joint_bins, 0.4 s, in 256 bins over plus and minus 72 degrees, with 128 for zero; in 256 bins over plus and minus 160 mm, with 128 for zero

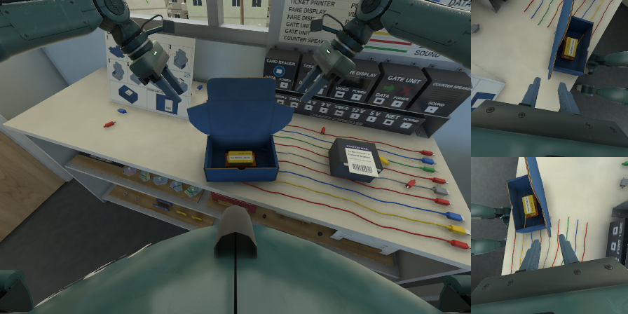R joints 99 38 -97 65 123 -81 -66, 575 -190 976, -2 47 -88, 100 2 -1, 36. L joints 103 36 -103 70 125 -75 -60, 570 160 975, 0 -45 -89, -100 -2 1, 36. Torso joints 334. Base. Head 0 50. Camera 106 0 1258, 64 0 -77, 0 -100 0

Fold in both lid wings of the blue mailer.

126 127 128 129 127 130 128 84 126 127 128 129 127 130 128 83 128 128 128 128 128 128
